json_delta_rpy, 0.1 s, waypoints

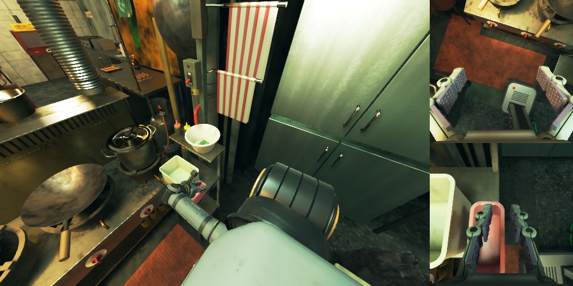R 407 -352 126, -2 -72 -69, -100 3 0, 30. L 424 345 545, 41 15 -90, 31 -95 -2, 106. Camera 101 -66 823, 44 -59 -68, -80 -60 0

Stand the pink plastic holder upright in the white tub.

{"right": {"position": {"x": -0.6, "y": 1.4, "z": -47.0}, "rotation": {"roll": 0.7, "pitch": -0.1, "yaw": 0.8}}, "left": {"position": {"x": -0.3, "y": -0.5, "z": 0.4}}}
